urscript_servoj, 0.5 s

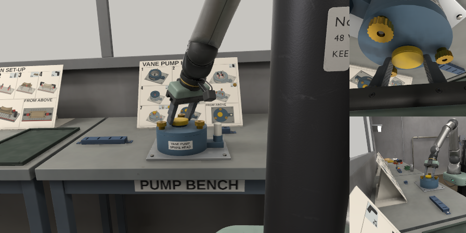R joints -36 17 -8 118 25 17 148, 500 276 97, 39 31 -87, -62 79 0, 54. Torso joints 477. Camera -237 225 272, 97 9 -22, 8 -100 -4
servoj([-0.6236, 0.2952, -0.1359, 2.0675, 0.4441, 0.2891, 2.5889])
rq_move(131)
set_torso([0.477])

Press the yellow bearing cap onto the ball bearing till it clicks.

servoj([-0.6048, 0.3132, -0.1146, 2.0744, 0.4668, 0.2650, 2.5640])
rq_move(154)
